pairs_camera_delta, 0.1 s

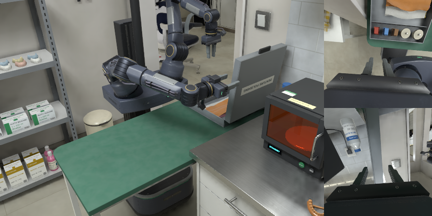R 292 -119 1271, 82 -32 47, -57 -48 67, 60. L 285 -306 1739, 7 88 48, -83 32 -47, 27. Base. Camera 804, -6 -87 -48

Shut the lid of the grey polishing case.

R: position x=+13 y=-5 z=+7 rotation rx=+0.5 ry=+0.1 rz=-0.1 grip=-17 | L: position x=+0 y=+0 z=+0
